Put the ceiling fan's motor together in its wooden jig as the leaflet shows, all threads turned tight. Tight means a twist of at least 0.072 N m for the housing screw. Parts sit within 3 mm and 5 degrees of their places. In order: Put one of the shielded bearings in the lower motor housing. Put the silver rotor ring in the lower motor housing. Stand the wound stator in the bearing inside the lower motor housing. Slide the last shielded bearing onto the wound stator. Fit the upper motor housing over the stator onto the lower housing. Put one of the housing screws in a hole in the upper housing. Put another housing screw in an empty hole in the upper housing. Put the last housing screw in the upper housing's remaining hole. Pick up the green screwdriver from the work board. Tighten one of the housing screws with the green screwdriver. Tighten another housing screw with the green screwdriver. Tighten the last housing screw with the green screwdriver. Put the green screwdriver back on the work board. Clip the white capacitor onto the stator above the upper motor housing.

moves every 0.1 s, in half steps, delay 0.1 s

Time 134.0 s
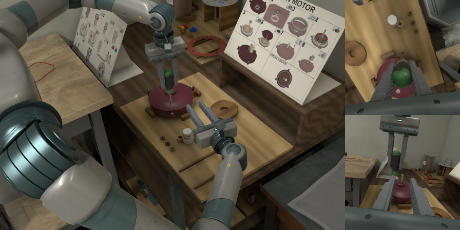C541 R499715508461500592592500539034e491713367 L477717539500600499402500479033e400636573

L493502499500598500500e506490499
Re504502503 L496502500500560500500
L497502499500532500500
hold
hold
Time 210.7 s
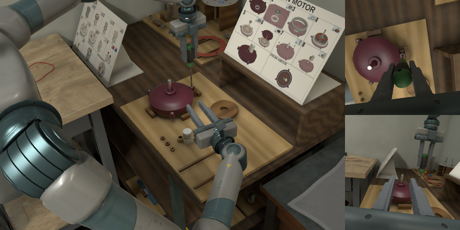C541 R499715508461500592592500539034e491713367 L497716580499600504588499548033e416628566

L499504498500634500500
L499502498500646500500
L499502498500650500500e495506503
L499504498500652500500
L500504496500650500500
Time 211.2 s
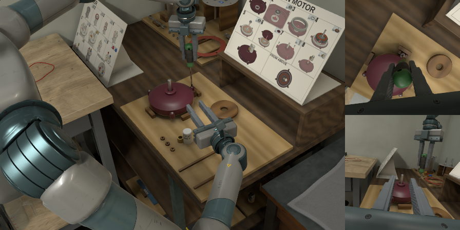C541 R499715508461500592592500539034e491713367 L498717580502600504596499471033e413628567

L498502496500648500500
L498502496500646500500
L498502496500646500500
L497502495500646500500
L496502495500646500500
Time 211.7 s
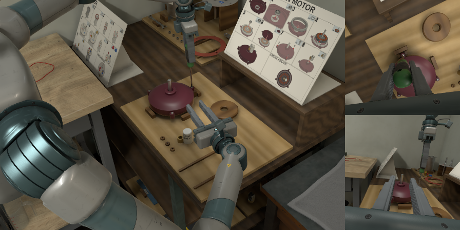C541 R499715508461500592592500539034e491713367 L498717580505600500517499402033e412630568

L496502495500646500500
L496502495500646500500
L496502495501646502500
L496502495501646502500
L496502497501648502500e523506484
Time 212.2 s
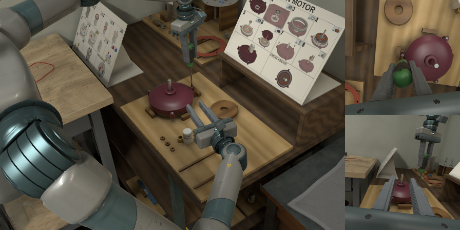C541 R499715508461500592592500539034e491713367 L498717579503600496427499432033e413632567

L495502498501650502500
L495502498500652500500
L495504498500654500500
L493504499500656500500
L495504498502660499500
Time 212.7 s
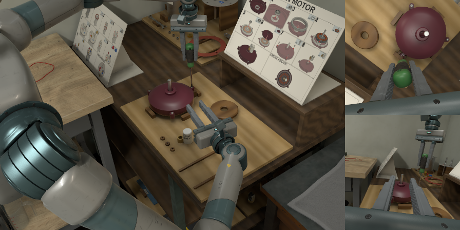C541 R499715508461500592592500539034e492713367 L498717579498600495404499527033e416633566

L496502500502658499500
L496492500502622499500
L497482499500570500500
L497478499500494500500e507486497
L499480498500426500500
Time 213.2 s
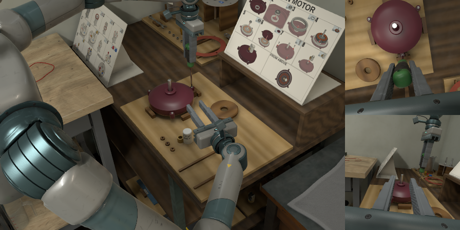C541 R499715508461500592592501539034e492713367 L497716579496600498454500589033e417633565

L498488496501380502500
L498494496501356502500
L501496497500350500500
L501496497500348500500
L501496497500348500500
